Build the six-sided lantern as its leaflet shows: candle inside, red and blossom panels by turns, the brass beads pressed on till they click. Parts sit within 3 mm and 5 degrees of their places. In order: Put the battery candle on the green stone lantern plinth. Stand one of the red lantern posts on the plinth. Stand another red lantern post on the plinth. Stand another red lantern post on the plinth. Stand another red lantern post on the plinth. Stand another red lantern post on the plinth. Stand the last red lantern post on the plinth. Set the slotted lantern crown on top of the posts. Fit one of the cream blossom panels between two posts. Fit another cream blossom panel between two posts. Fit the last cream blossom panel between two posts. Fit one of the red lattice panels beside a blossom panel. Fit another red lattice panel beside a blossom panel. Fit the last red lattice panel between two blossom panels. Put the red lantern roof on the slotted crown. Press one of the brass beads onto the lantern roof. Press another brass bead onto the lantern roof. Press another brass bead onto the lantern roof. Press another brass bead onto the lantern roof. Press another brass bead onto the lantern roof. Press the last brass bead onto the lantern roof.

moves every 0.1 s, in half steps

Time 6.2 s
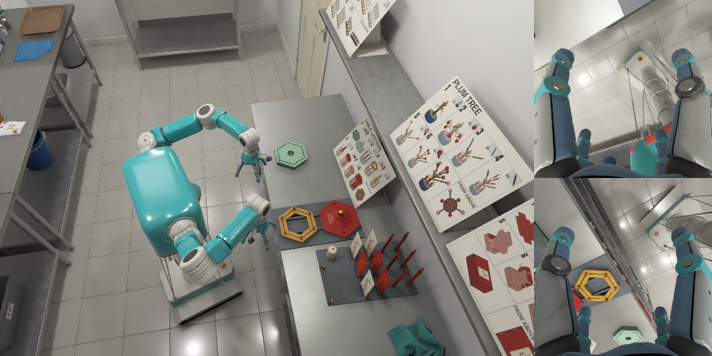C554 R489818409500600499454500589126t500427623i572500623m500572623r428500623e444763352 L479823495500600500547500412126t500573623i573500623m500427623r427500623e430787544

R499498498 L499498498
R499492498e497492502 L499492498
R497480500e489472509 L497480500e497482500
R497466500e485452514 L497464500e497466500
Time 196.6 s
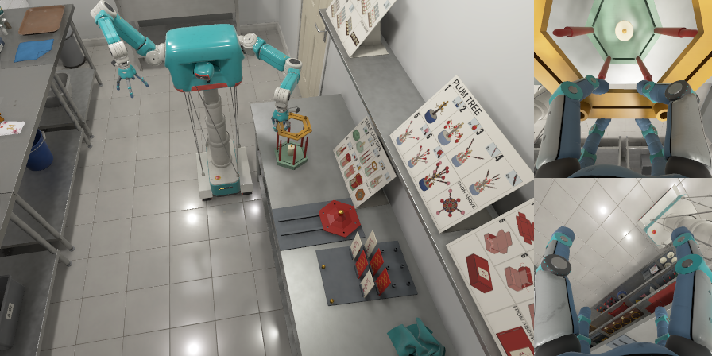C554 R324795609500600501598500518126t500427623i572500623m500572623r428500623e292732672 L517837576500600499581500442046t500529622i530500622m500470622r469500622e533796646

hold
hold
hold
hold
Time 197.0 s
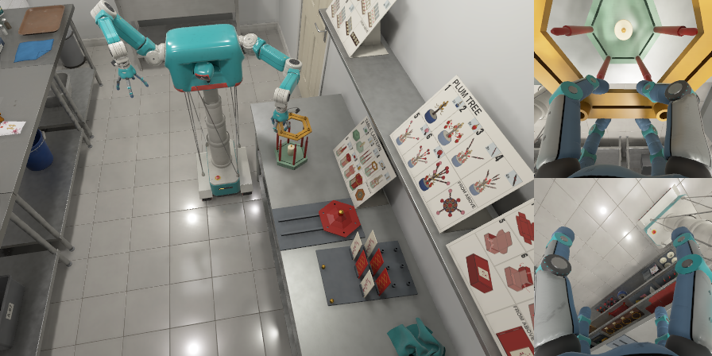C554 R324795609500600501599500517126t500427623i572500623m500572623r428500623e292732673 L517837576500600499581500441046t500529622i530500622m500470622r469500622e533796646

hold
hold
hold
L498514501 B500500500
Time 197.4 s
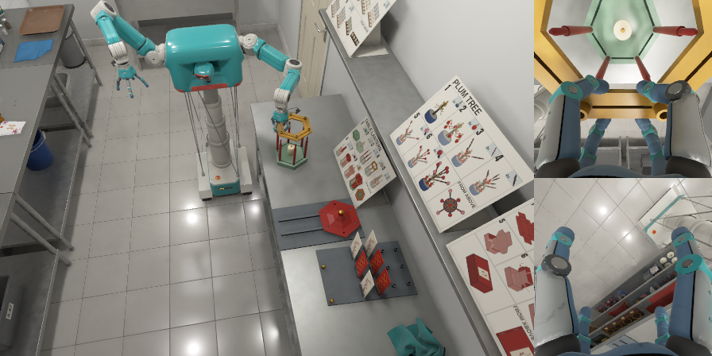C554 R324795609500600501599500517126t500427623i572500623m500572623r428500623e292732673 L517837576500600500581500441046t500529622i530500622m500470622r469500622e533796645

L497534500
L498536501
L501528502500498497500
L500514500
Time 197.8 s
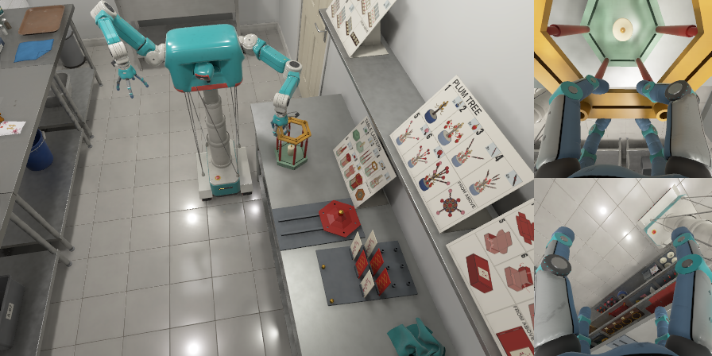C554 R324795609500600501599500517126t500427623i572500623m500572623r428500623e292732673 L517845576501600500581499442046t500529622i530500622m500470622r469500622e533799646

hold
hold
L500496503
hold
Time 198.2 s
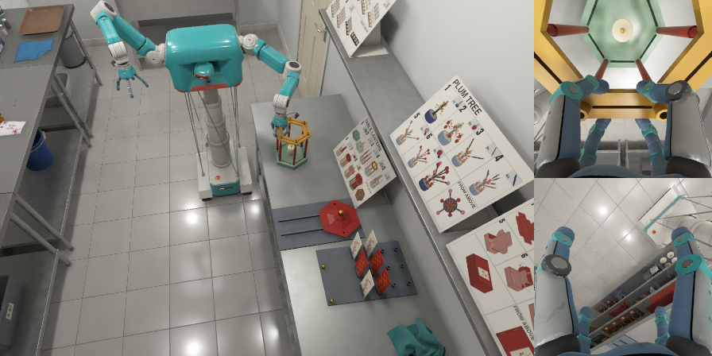C554 R324795609500600501599500517126t500427623i572500623m500572623r428500623e292732673 L517845576501600500581499442046t500529622i530500622m500470622r469500622e533799646

L500498503
L500502500498500501500
L500506500
L501506502
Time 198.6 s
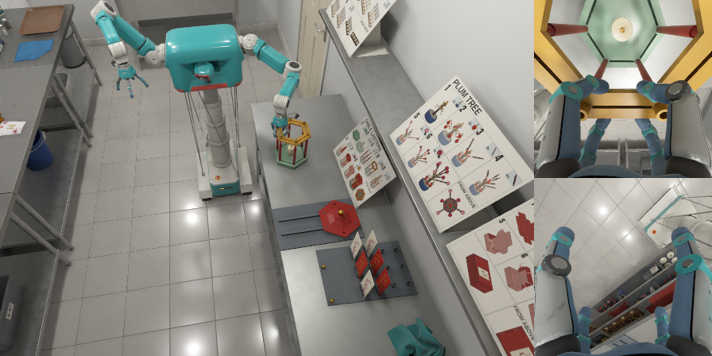C554 R324795609500600501599500517126t500427623i572500623m500572623r428500623e292732673 L517847576500600499581499442046t500529622i530500622m500470622r469500622e533800646

L500506503
L498506501
L498508501
L500508503
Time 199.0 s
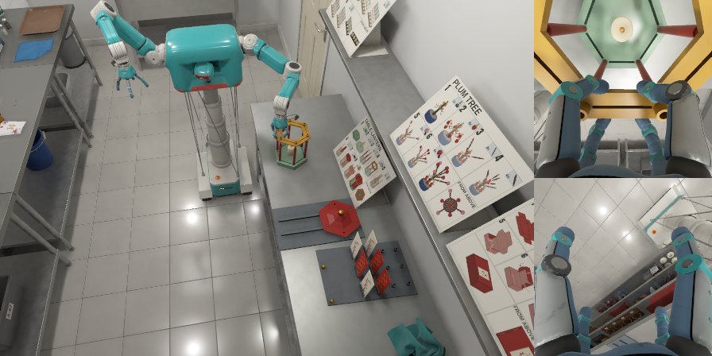C554 R324795609500600501599500517126t500427623i572500623m500572623r428500623e292732673 L517849576500600499581499442046t500529622i530500622m500470622r469500622e533801646

L500508503
L501508502
L500508500
L500508500
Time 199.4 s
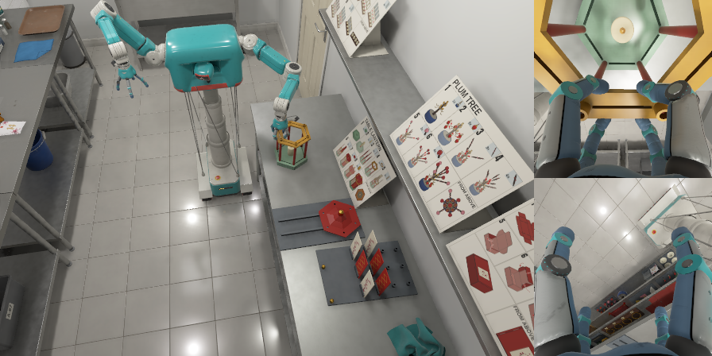C554 R324795609500600501599500517126t500427623i572500623m500572623r428500623e292732673 L517851576500600499581499442046t500529622i530500622m500470622r469500622e533802646

L498508501
L500508503
L500508503
L500508503
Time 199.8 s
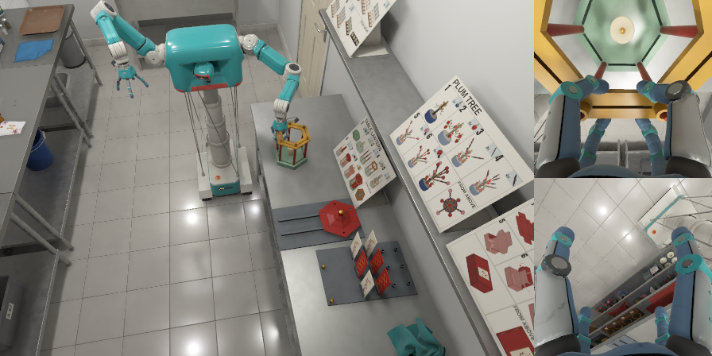C554 R324795609500600501599500517126t500427623i572500623m500572623r428500623e292732673 L517854576500600499581499442046t500529622i530500622m500470622r469500622e533803646

L498508501
L500508500t500474487m499537479r537500478
L501506502
L500504503
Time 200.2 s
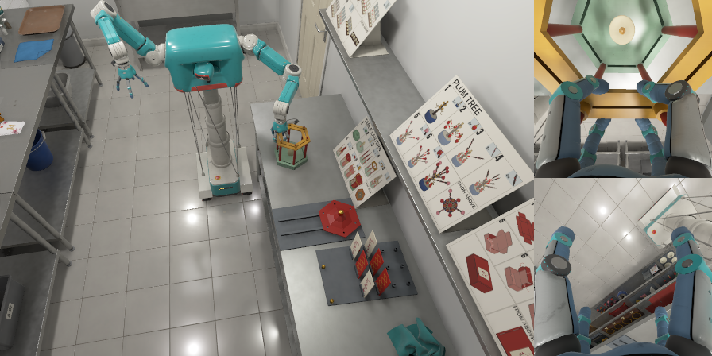C554 R324795609500600501599500517126t500427623i572500623m500572623r428500623e292732673 L517856576500600499581499442046t500529622i530500622m500470622r469500622e533805646

hold
hold
Lt500479491i471500486m499530486r530500486
Lt500493498i489500497m500511497r511500497
